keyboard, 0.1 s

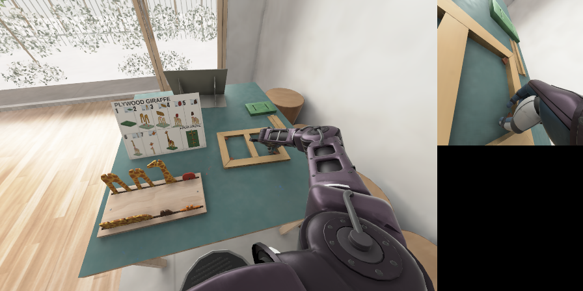R 297 627 526, 24 96 -13, 57 -3 82, 11, tips 13 22 105, 13 57 106, 5 36 62, -8 34 55, -18 33 50. Base. Head -24 48. Camera 1443, 0 75 67, 100 0 0

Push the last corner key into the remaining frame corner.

> d1 w2 q3 j1 x1
